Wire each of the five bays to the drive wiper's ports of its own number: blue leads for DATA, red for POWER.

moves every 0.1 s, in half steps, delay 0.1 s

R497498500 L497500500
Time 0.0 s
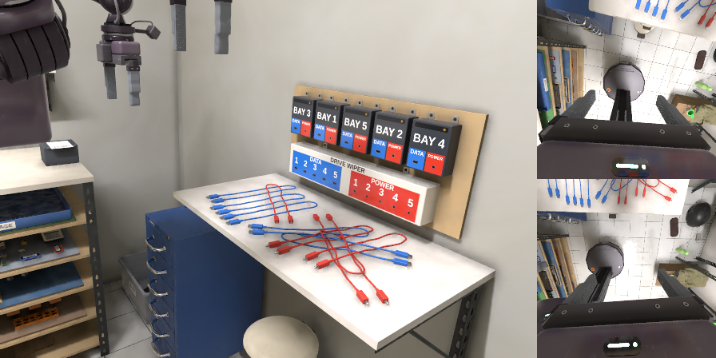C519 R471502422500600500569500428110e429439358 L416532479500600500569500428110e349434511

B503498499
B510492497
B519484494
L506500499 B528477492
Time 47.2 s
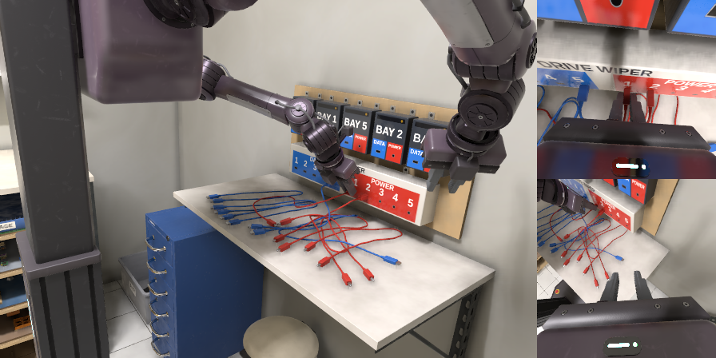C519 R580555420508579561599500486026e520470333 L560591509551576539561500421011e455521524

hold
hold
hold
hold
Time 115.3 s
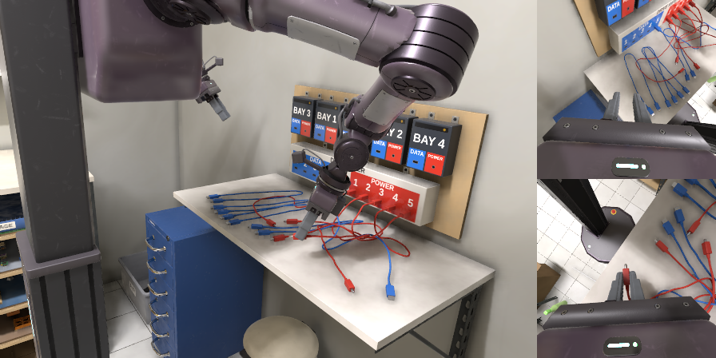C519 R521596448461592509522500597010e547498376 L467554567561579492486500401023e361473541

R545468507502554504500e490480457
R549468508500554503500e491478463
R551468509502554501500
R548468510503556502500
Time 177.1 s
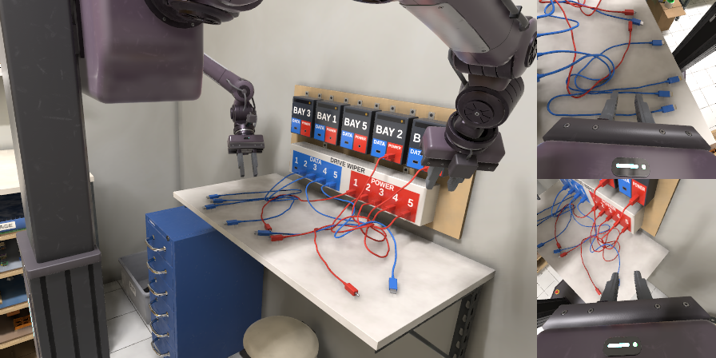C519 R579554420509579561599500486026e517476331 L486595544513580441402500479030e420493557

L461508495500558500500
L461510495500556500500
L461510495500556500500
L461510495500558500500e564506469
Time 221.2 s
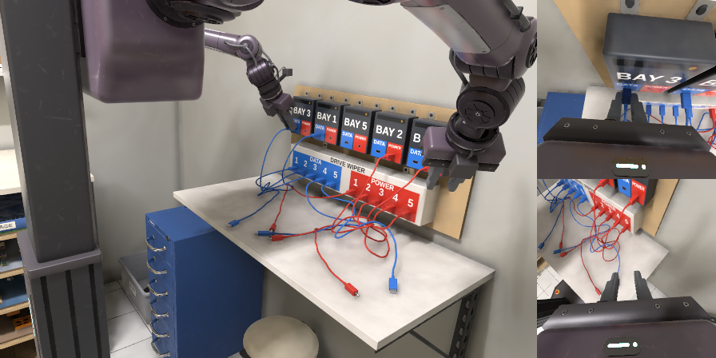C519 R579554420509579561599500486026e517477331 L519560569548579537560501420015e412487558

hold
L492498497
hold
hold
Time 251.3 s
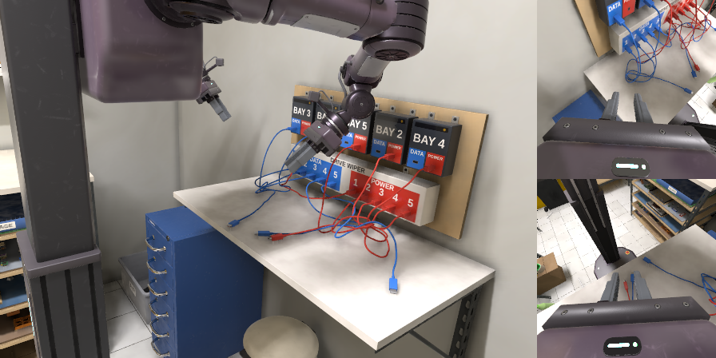C519 R513566477430570488483500599025e548488417 L467555568561579492487500401026e360475541

R498586486e476512554
R501600493e472536546
R499602494500500500500
R498594496
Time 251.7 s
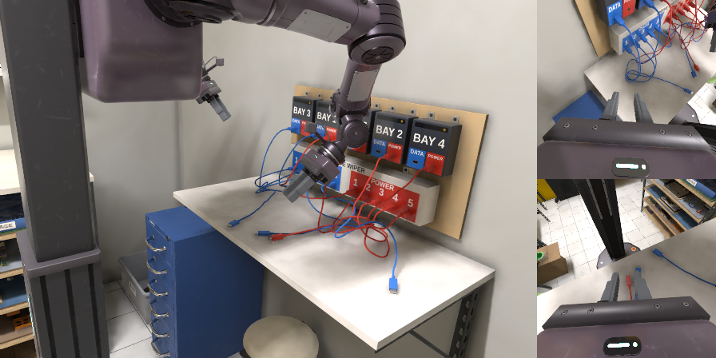C519 R514587474432570480472501596025e543490429 L467555568561579492487500401026e360474541

R497566498
R497540498
R500520497
R501508496
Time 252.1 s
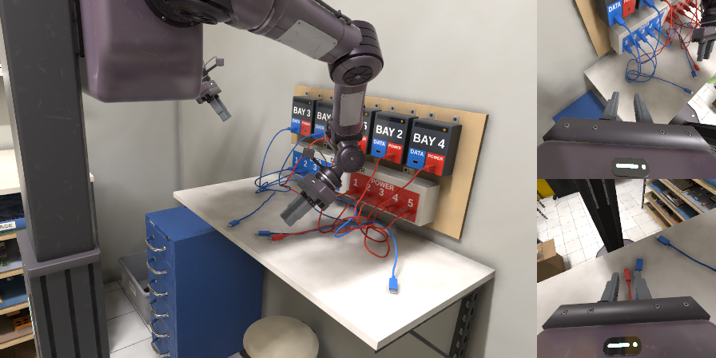C519 R513600475431570480472501596025e536499435 L467555568561579492487500401026e360474541

hold
R498500496
hold
hold
hold
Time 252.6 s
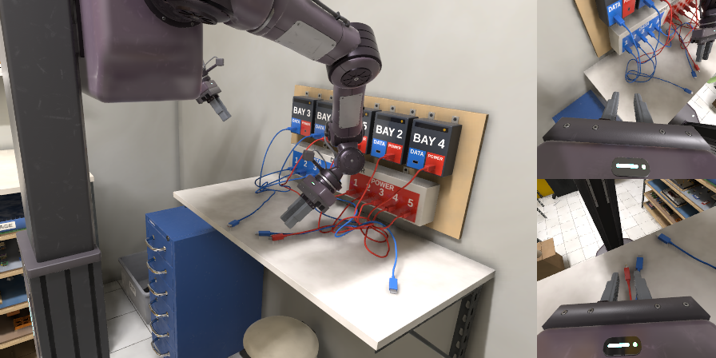C519 R514601475432570480472501596025e536500435 L467555568561579492487500401026e360474541

hold
R498500496
R494506495503500500500
R488516493
R483530492502500497500
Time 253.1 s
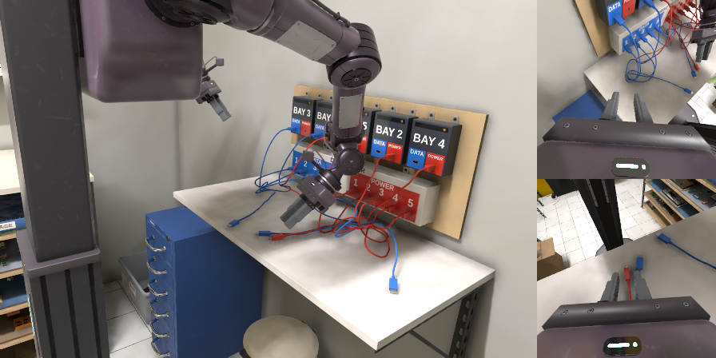C519 R513602475432571480472500596025e536501435 L467555568561579492487500401026e360474541

R481538492502498494500
R483532492
R488522496502500497500
R495512496
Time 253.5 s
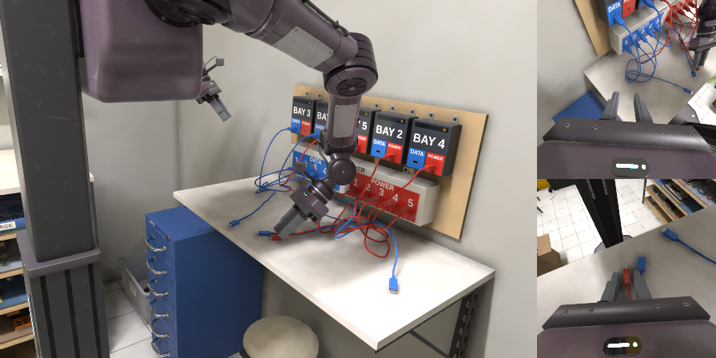C519 R510609473434572480471500596025e534505434 L467555567561579492487500401026e360474541

R496504495
R496504495498500499500
hold
R496504495498500499474
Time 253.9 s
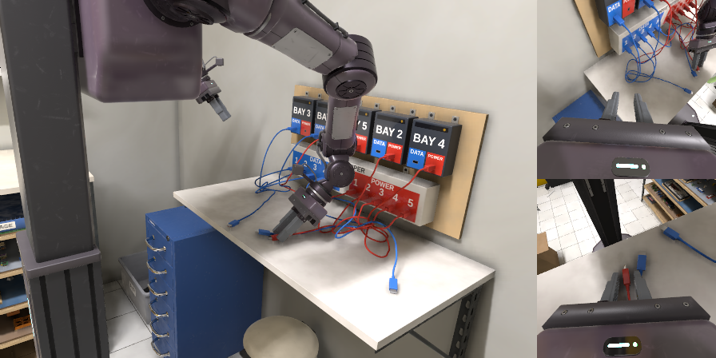C519 R509610473434573482472499596025e534505434 L467555567561579492487500401026e360474541

hold
hold
hold
hold
hold
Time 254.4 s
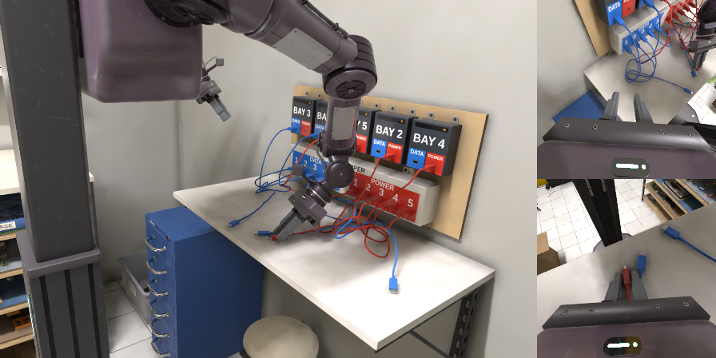C519 R509610473435573481472500596011e534506434 L467555567561579492487500401026e360475541

hold
hold
R491488495500502500500
R482474491500508500500
R469460484500520500500
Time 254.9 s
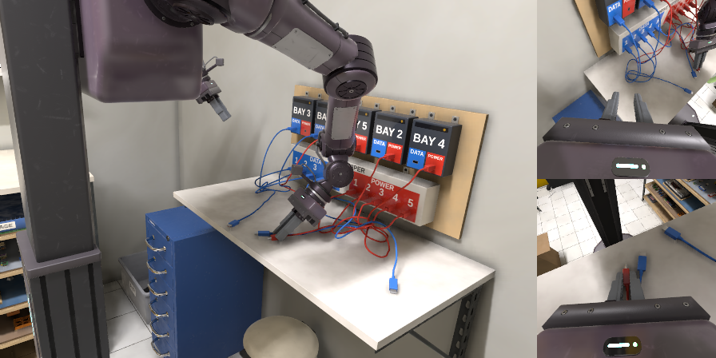C519 R509610473435573481472500596011e535505433 L467555568561579492487500401026e360475541

R456450478502532501500
R452446480502544501500
R455446490500552503500
R471444515500556503500
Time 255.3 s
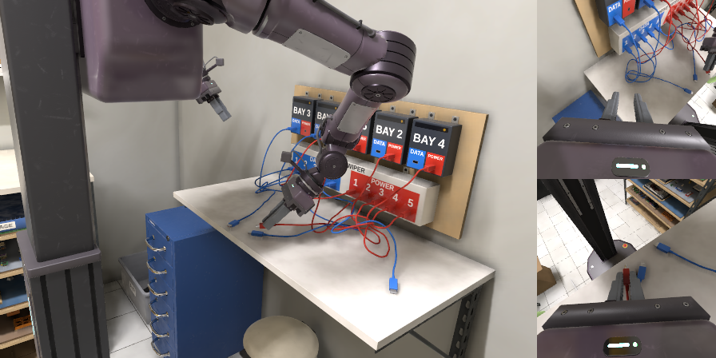C519 R500600470432574497495500600010e545504410 L467555567561579492487500401026e360474541

R488442541500556503500
R501440557500556503500e502498446
R508442562502556501500e500496457
R512444563502556501500
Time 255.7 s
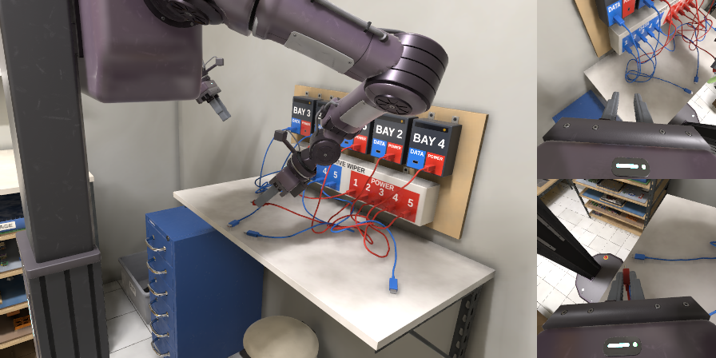C519 R497587478436573526537500593010e547505391 L467555568561579492487500401026e360475541

R512448563502558501500
R511452561502556501500
R511454561502556501500
R512458563502556501500
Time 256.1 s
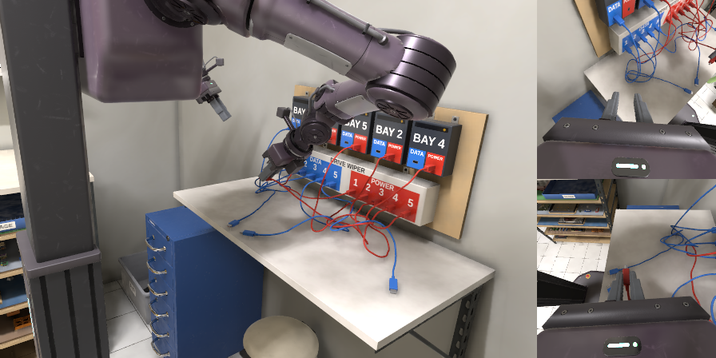C519 R500576492453572551573500568010e546506386 L467555567561579492487500401026e360475541

R513460565502556501500
R511464564502556501500
R512466563503556500500e494516551
R512472563501556498500e491518564
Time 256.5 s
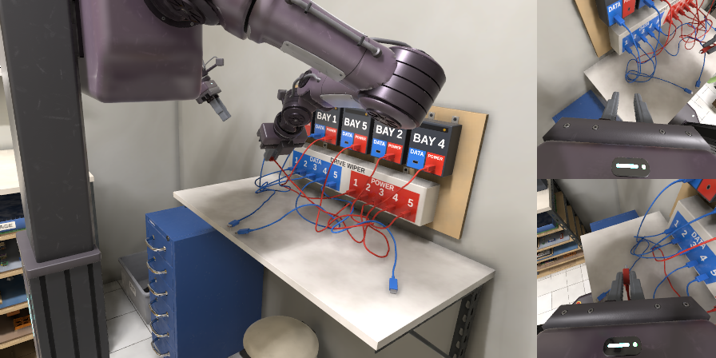C519 R502568505474571565593500537010e544510390 L467555568561579492487500401026e360475541

R512474563501558498500e484522576
R512476563503558500500
R513480561503556500500
R513484561501556498500
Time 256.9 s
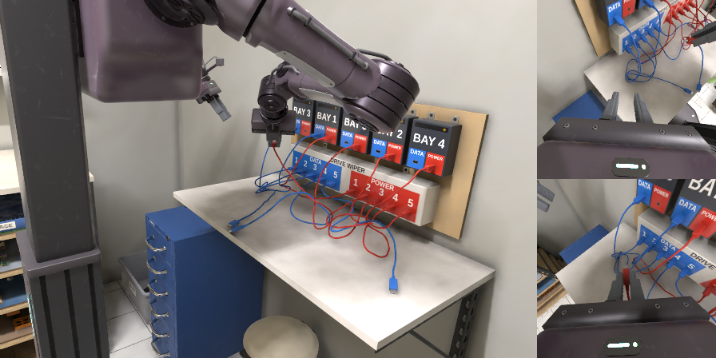C519 R505562520505571571600500494010e541515406 L467555568561579492487500401026e360474541

R512486563501556498500
R512490563501556498500
R513494561501556498500
R513498558501552498500
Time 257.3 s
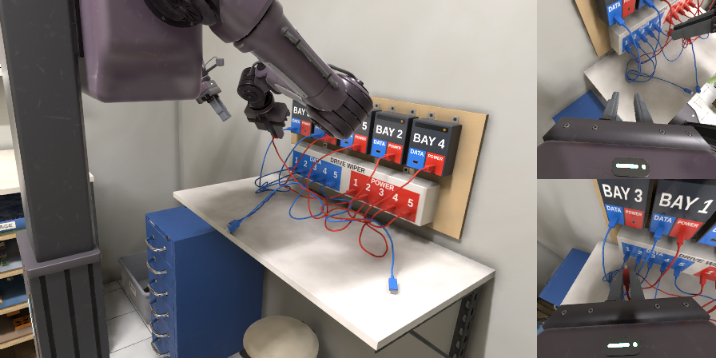C519 R508559535534570563588500453010e529522426 L467555568561579492487500401026e360474541

R515500552501546498500
R513502538501532498500
R511504521501518498500
R507504508
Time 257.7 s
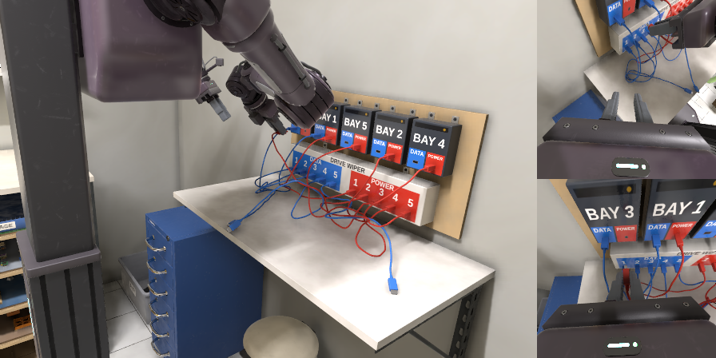C519 R511559548556569545563500422010e516520442 L467555568561579492487500401026e360474541

R504500501500502500500
hold
hold
R500498497
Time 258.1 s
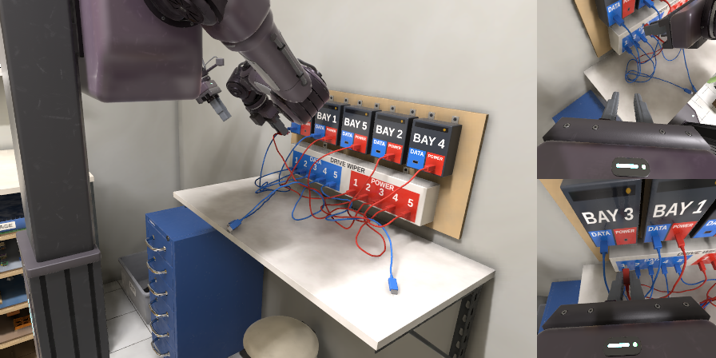C519 R513560550558569543560500420010e515519444 L467555567561579492487500401026e360474541

hold
hold
hold
hold
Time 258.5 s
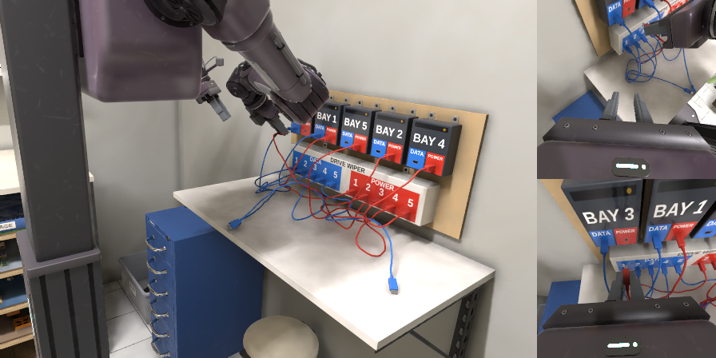C519 R513560550558569543560499420010e515519444 L467555568561579492487500401026e360474541

hold
hold
hold
R519498508500500503500
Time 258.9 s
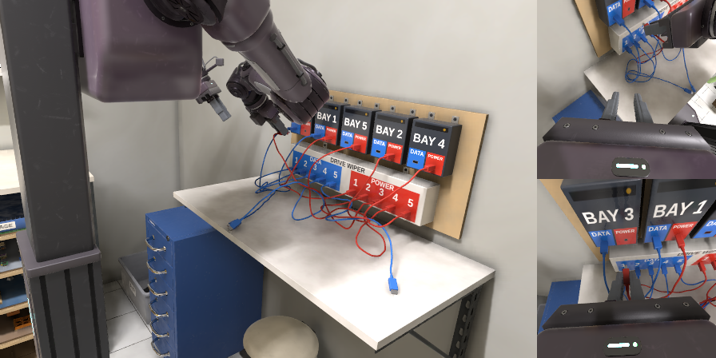C519 R513560550558569543560499420010e515519444 L467555568561579492487500401026e360474541

R541498519499500504500e506478515
R547498524
R540498523
R530496520
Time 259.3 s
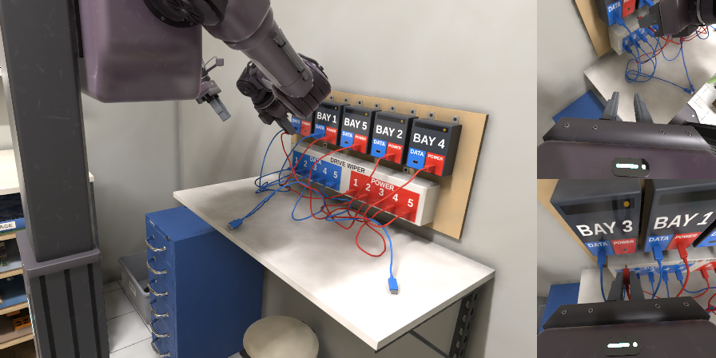C519 R518560553557570543560500420010e515516446 L467555567561579492487500401026e360475541

R522494514
R515496509
R514498505
R514498505
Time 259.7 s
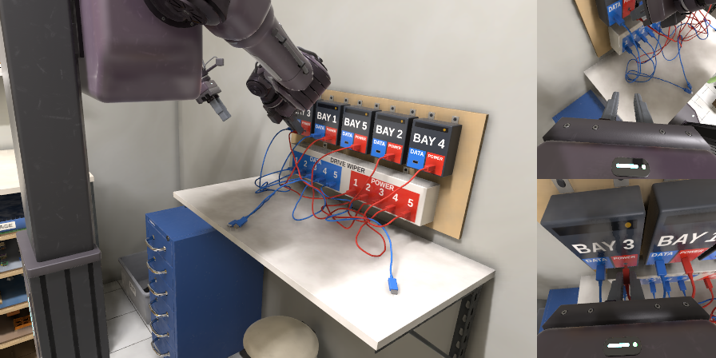C519 R525560558557570543560500420010e515513448 L467555568561579492487500401026e360475541

R514500508
R517500511
R519500512
R517500508
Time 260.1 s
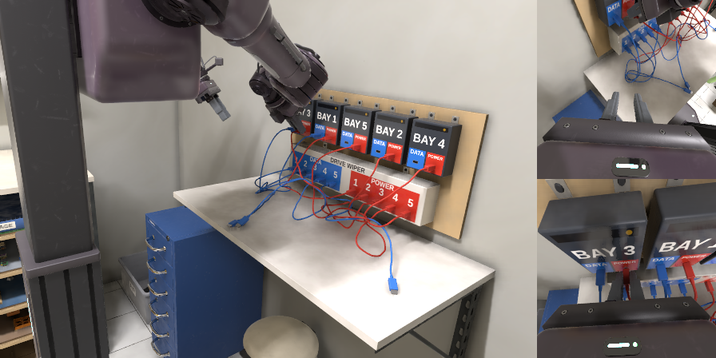C519 R527560559556571543560500420010e514512450 L467554567561579492487500401026e360475541

R515500507
hold
hold
R518500509
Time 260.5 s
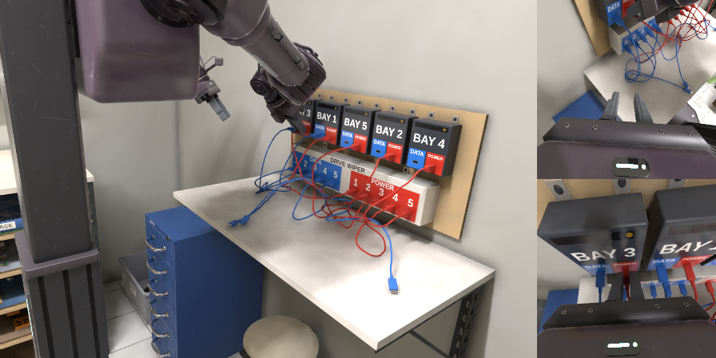C519 R527560560556571542560500420010e514511450 L467554567561579492487500401026e361475541

R520502513
hold
R520502510
R512500504
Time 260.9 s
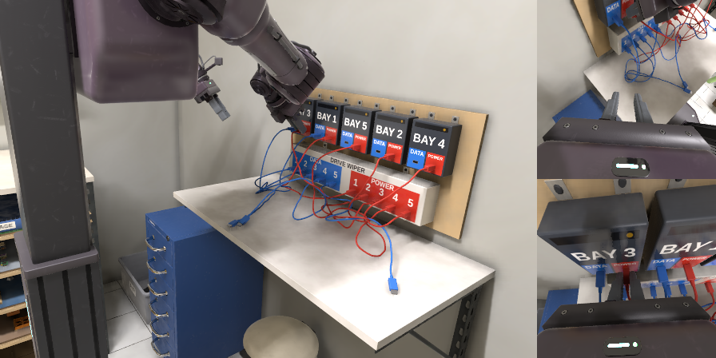C519 R527560560556571542561500420010e513511451 L467554567561578492487500401026e361475541

R502498497
R498498496
R496498495
hold
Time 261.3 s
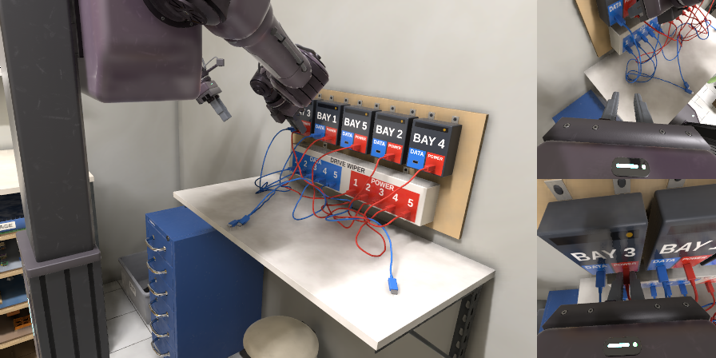C519 R527560560556571542560500420010e514512450 L468555568561579491487499401026e361475541

hold
hold
hold
R496498495500500500512
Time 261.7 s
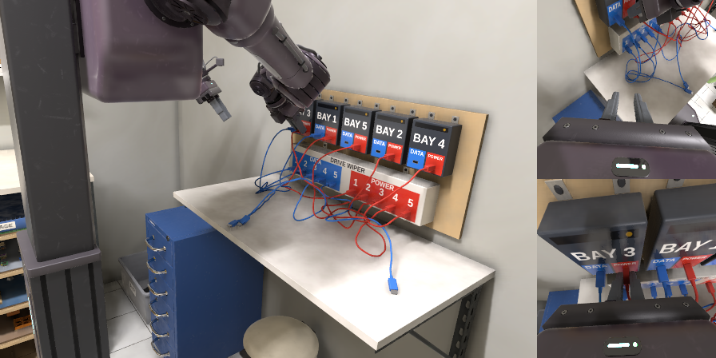C519 R527560560557570543560500420010e515512449 L467555568561579492487500401026e360475541

hold
hold
hold
hold
hold
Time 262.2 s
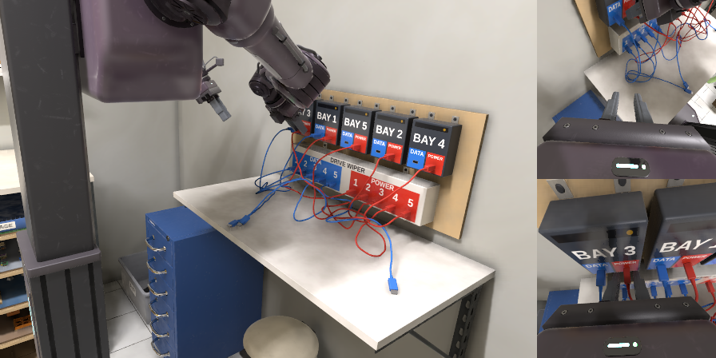C519 R527560559557570543560500420022e515512449 L467555567561579492487500401026e360475541

hold
hold
R501498496
R499496494500498500507
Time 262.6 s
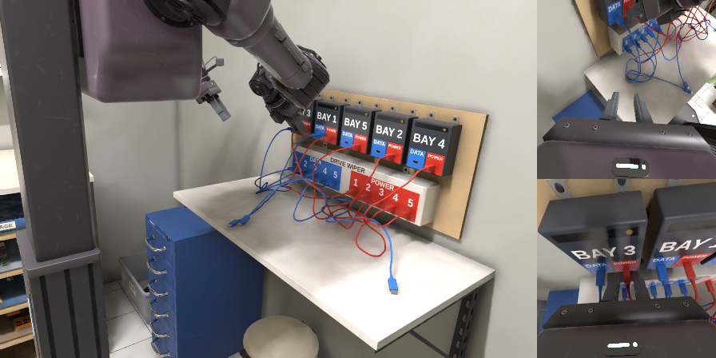C519 R527560559557570543560500420022e515512449 L467555568561579492487500401026e360475541

R491488488
R482480481500496500500
R474476472499486502500
R471474465498474503500
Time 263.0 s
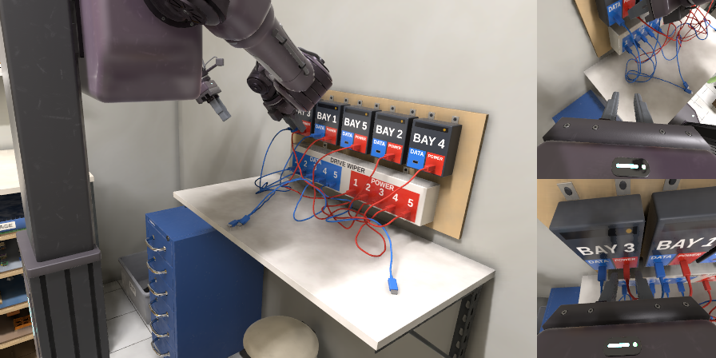C519 R524557557555571545563500422029e516514447 L467555568561579492487500401026e360475541

R475484460495462504500e531516460
R481496460492452504500e536510457
R481502460489446504500e534508456
R479506461489444504500e531504460
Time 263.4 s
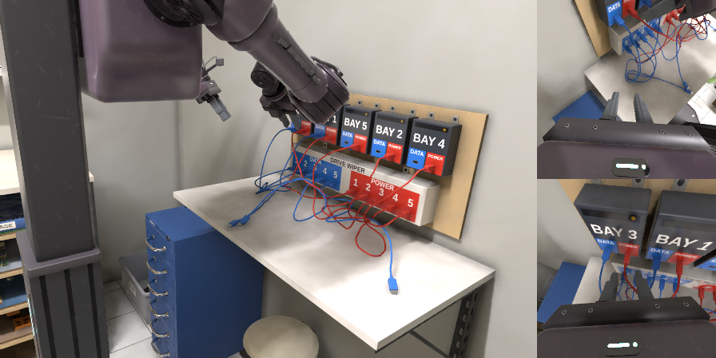C519 R519555549537574556584499446029e523518438 L467555567561579492487500401026e360475541

R478508463489444501500
R479508461490444500500
R481508462490444500500
R481510462490446500500
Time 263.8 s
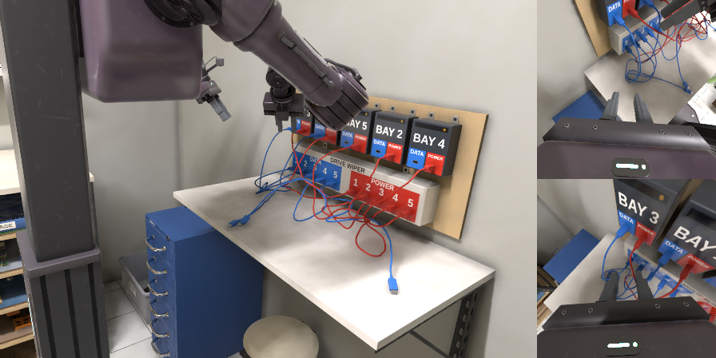C519 R514556541511579560599497486029e530518429 L467555568561579492487500401026e360475541

R481512460488446499500
R481514460490444497500
R479518461491446495500
R479518461491446495500
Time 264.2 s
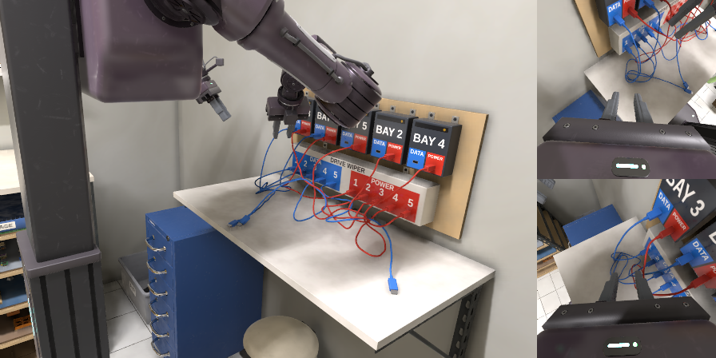C519 R510560533489584554596495528029e534516424 L467555568561579492487500401026e360474541

R479520461492446494500
R479522461492446494500e510476510
R481522460493444492500e515462514
R482522461496446492500e513462515
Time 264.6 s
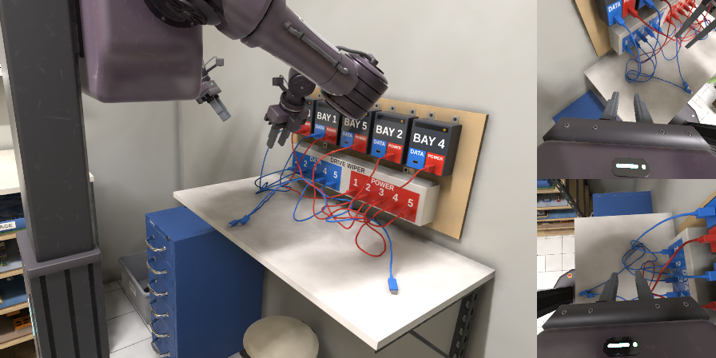C519 R506564526474587542579494561029e536513425 L467555568561579492487500401026e360475541

R479526461496446492500e510462520
R479528461496446492500e503470522
R479528461497446490500e500468526
R478530460499444489500e502456527
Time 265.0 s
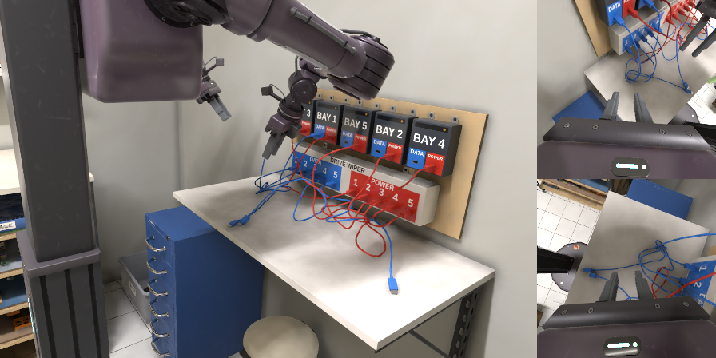C519 R501571517465591524542492590029e538505428 L467555568561579492487500401026e360475541

R481530460500444490500e500458526
R481534460500446490500e493476525
R481536460500446490500
R479536461502446491500
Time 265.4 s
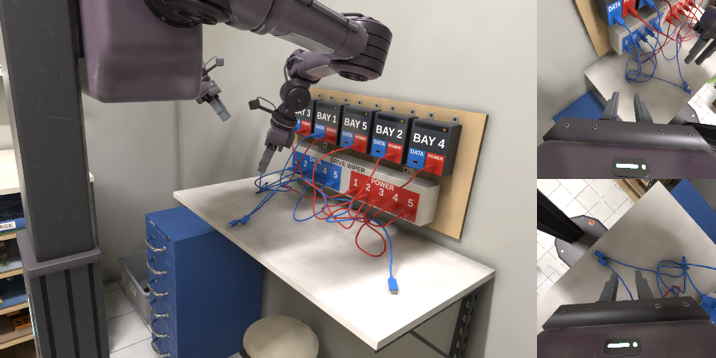C519 R497578510465593511505491599029e539498432 L467555568561579492487500401026e360475541

R481538462505446491500
R479540461506446492500
R481542460506446492500
R481544460506446492500
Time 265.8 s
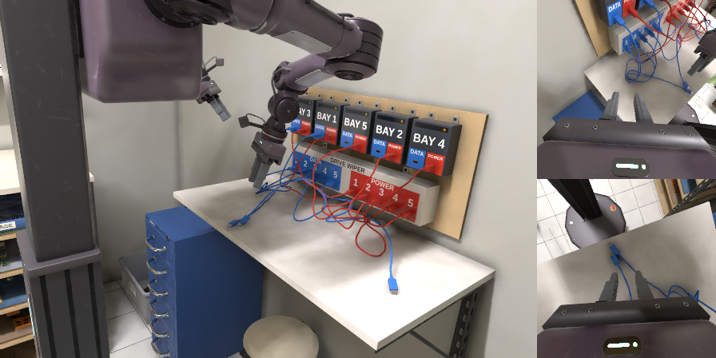C519 R492588501470595498459489590029e536497436 L467555568561579492487500401026e360475541

R479544461508448493500
R481540465506452495500
R487528475505464496500
R491518483504478498500
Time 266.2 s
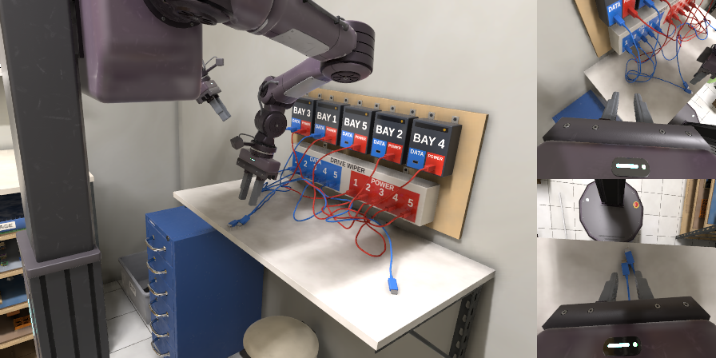C519 R488597494477597492428488568029e534499438 L467555568561579492487500401026e360475541

R496510489503490500500
R499502494501496498500
R501500496
R500498497500500500500
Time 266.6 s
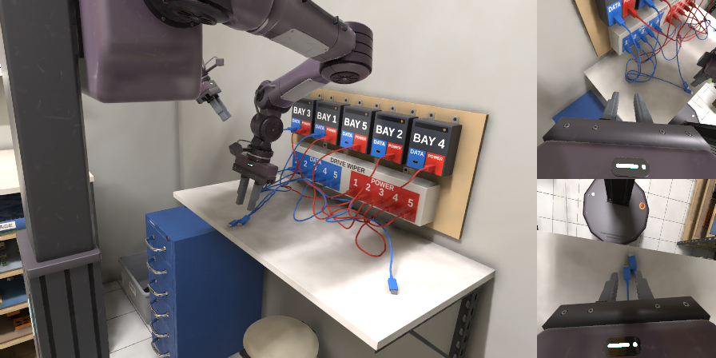C519 R487599492478597492422488562029e534499438 L467555568561579492487500401026e360475541

hold
hold
R499508502492500497500
R499518504484500495500
R497530508481500495500
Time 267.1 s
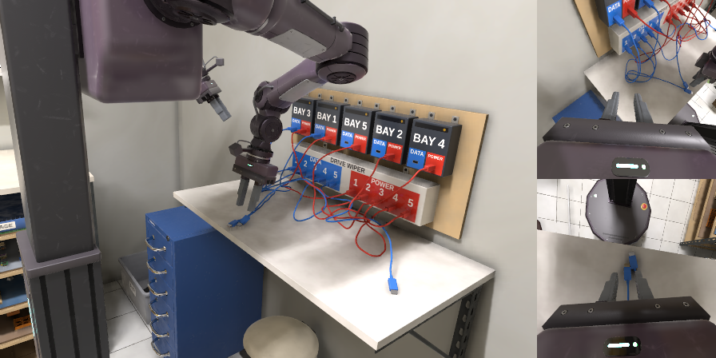C519 R487600493480597488422491562029e532499440 L467555567561579492487500401026e360475541

R498540506484500495500
R499536502491500495500
R501526498
hold
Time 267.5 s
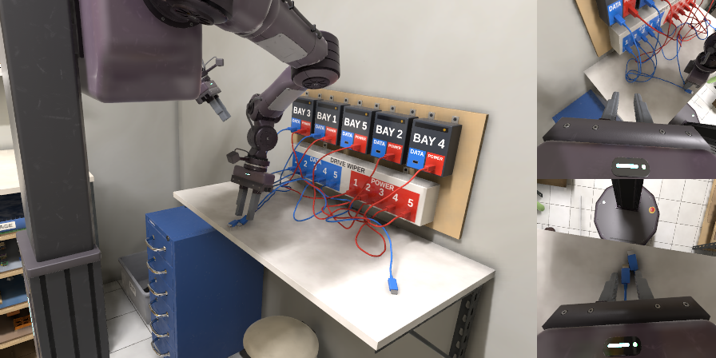C519 R487608494482596478422500563029e521503449 L467555568561579491487500401026e360475541

R501502496
hold
hold
hold
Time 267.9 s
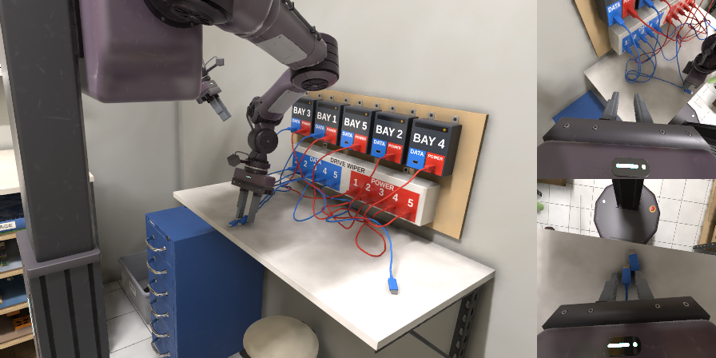C519 R488609494482596478422500563029e521504449 L467555567561579492487500401026e360475541

hold
R500498497500500500470
hold
hold
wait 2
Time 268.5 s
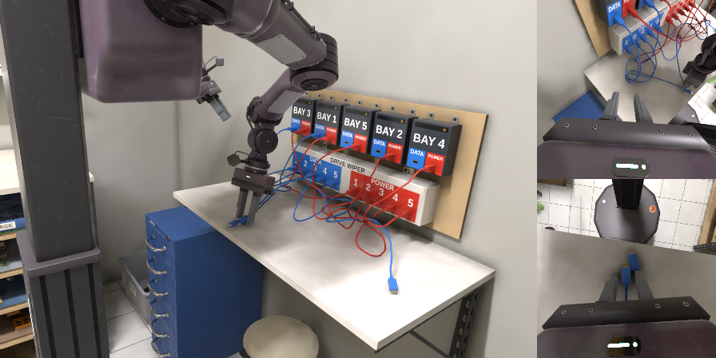C519 R487609494482596478422500563029e520504449 L467555568561579492487500401026e360475541

hold
hold
hold
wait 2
R499486494500502500500
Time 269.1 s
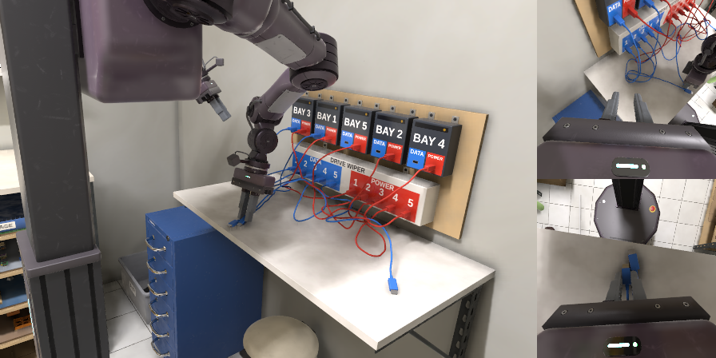C519 R487609494482596478422500563014e520504449 L467555568561579492487500401026e360475541

R502470491500506500500
R509458485499518502500e532474485
R514452475496532505500e544466476
R517454468494544508500e552476459
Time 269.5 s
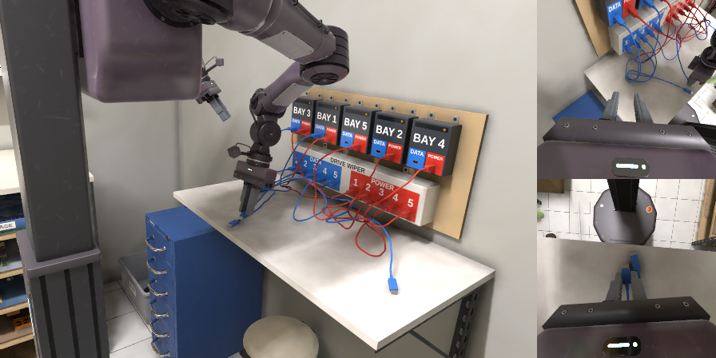C519 R489602492480596480429500571014e525501447 L467555568561579492487500401026e360475541

R521458463493550509500e555494439
R523460460494554511500e556504424
R523462460494556511500
R525460464497556510500
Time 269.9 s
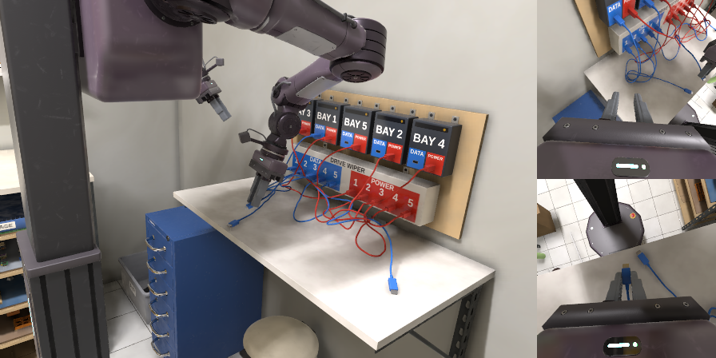C519 R493594486468593485457500590014e538498433 L467555568561579492487500401026e360474541

R532458469497556510500
R541454476498556509500
R548450484499554507500
R551450486501554506500
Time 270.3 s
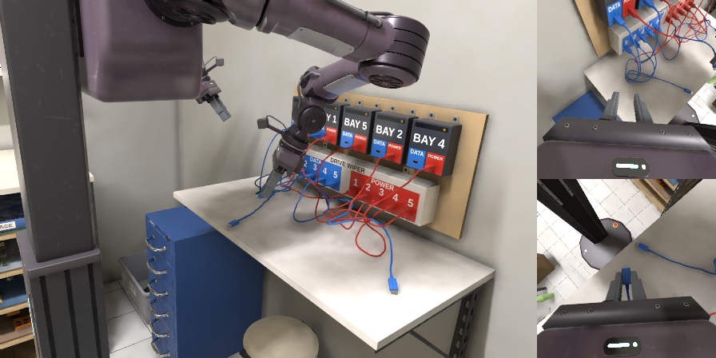C519 R502584479457590502504500600014e547498412 L467555567561579492487500401026e360474541

R554452489501556506500
R555454492502556504500
R553456490502556504500
R554460489504556505500
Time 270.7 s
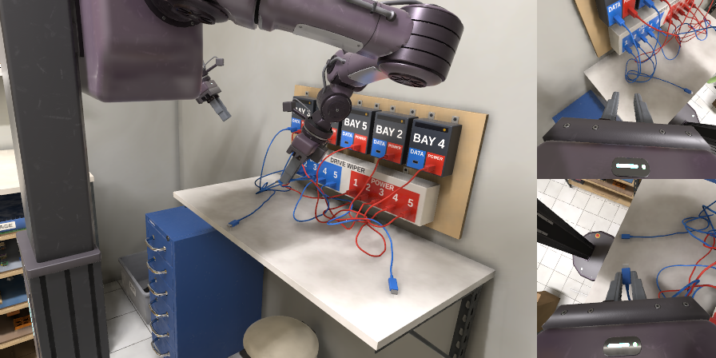C519 R514573477459589521545500589014e550496393 L467555568561579492487500401026e360474541

R556462490504556505500
R556464490505556504500
R556468490503556502500
R556470490503556502500
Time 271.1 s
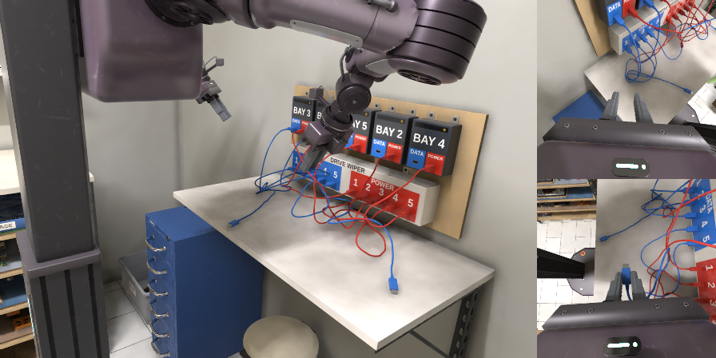C519 R526565475469587539579500562014e548494376 L467555568561579492487500401026e360474541

R556472490506556502500
R556476490507556501500
R554480489504556501500
R556480490504556501500
